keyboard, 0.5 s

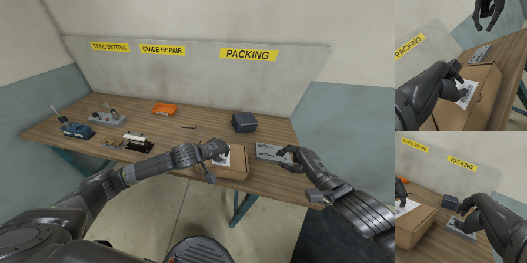R 307 411 285, -25 77 59, 15 -57 81, 16, tips 16 31 124, 24 62 126, 6 62 125, -10 41 66, -22 39 59. L 108 472 338, 34 90 26, -74 43 -52, 5, tips 14 -33 124, 15 -61 125, 6 -44 75, -10 -40 66, -21 -39 60. Base. Head 14 42. Camera 562, 0 69 73, 100 1 0

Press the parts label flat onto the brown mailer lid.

R> d4 r1 w1 x1 L> a1 s4 z12
